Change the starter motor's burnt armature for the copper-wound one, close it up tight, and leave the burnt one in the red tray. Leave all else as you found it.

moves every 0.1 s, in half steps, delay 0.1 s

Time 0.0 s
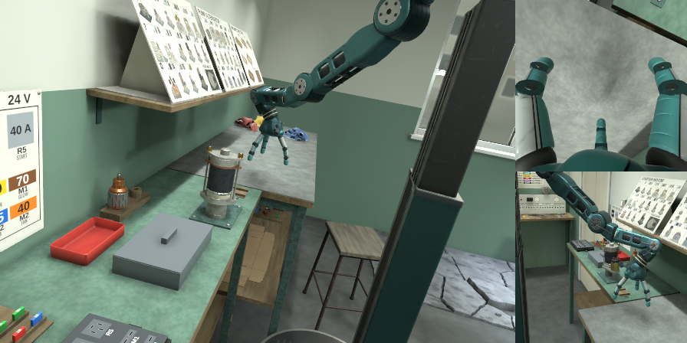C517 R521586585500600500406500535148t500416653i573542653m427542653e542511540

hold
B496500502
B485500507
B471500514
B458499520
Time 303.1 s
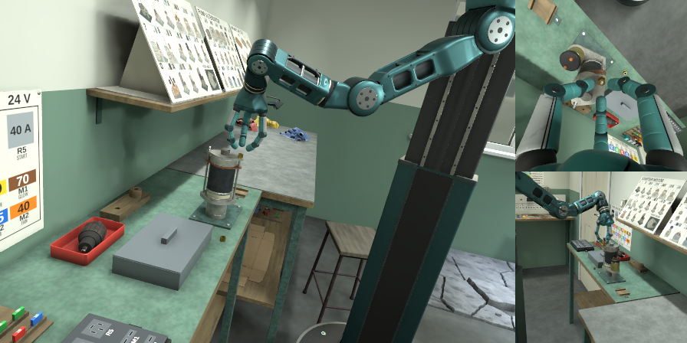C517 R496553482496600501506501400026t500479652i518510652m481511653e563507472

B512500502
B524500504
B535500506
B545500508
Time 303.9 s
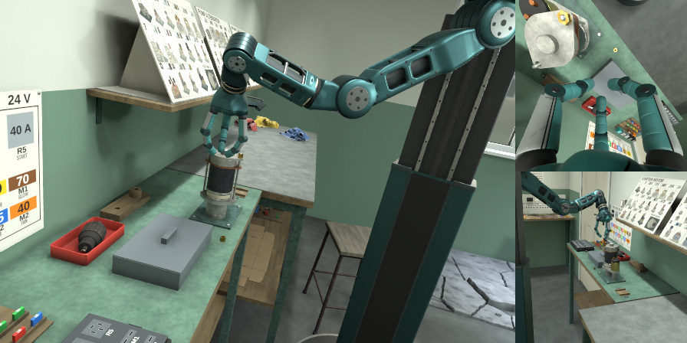C517 R481553455496600500509501400026t500479652i518510652m481511653e549507447

B567501510
B565501510
B561501509
B556500509
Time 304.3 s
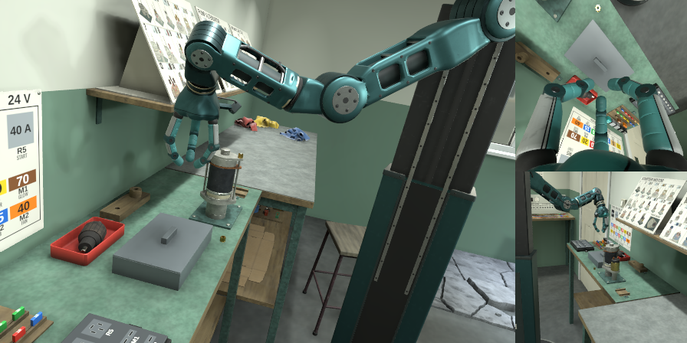C517 R467553425496600501512501401026t500479652i518510652m481511653e535507420

B548500507
B538500507
B528500506
B517500503
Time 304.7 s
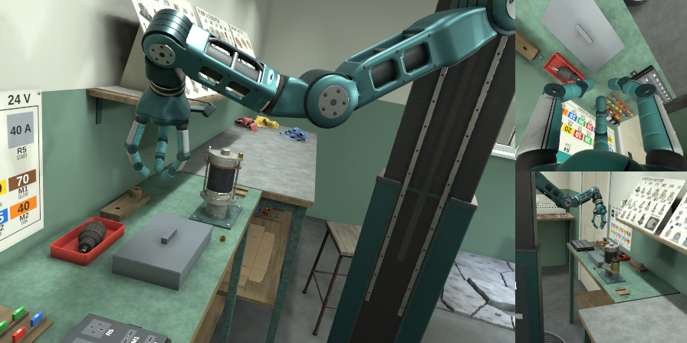C517 R457553401497600501515501401026t500479652i518510652m481511653e524507398

hold
hold
hold
hold
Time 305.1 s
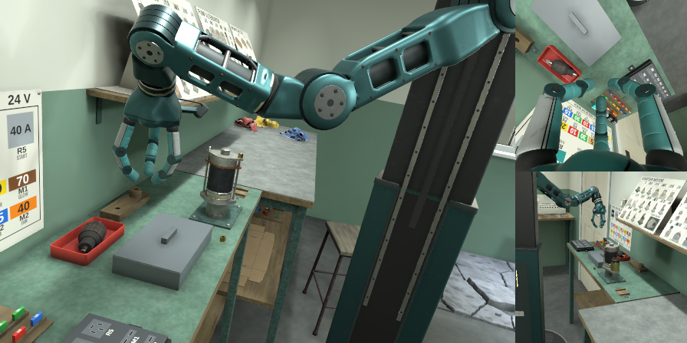C517 R455553399496600501515501401026t500479652i518510652m481511653e524507396

hold
hold
hold
hold
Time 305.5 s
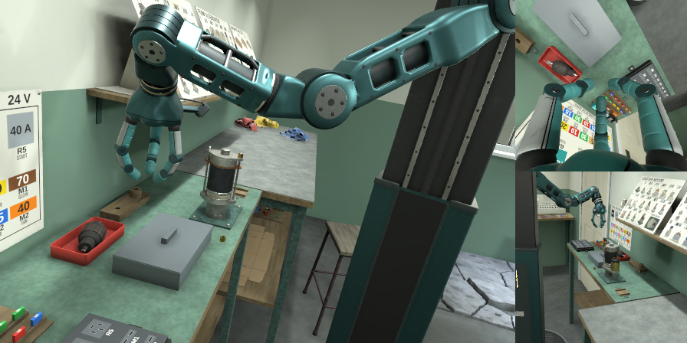C517 R456553399496600500515501401026t500479652i518510652m481511653e524507396

hold
R505508513500506500500
R512520527501514498500
R522536544501522498500
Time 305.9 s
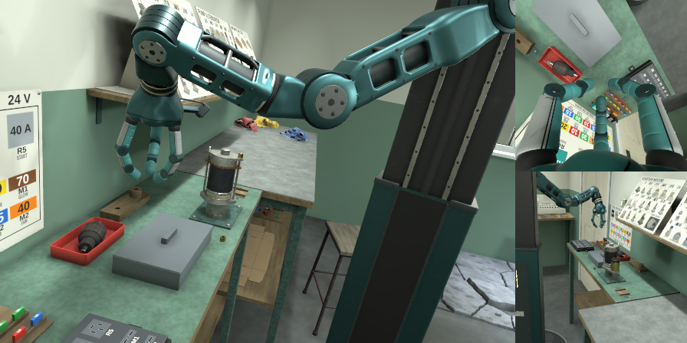C517 R456554401496600501512501401026t500479652i518510652m481511653e524508398

R530546561499530497500
R538552575499536497500
R540556578500540496500
R544556580500540496500
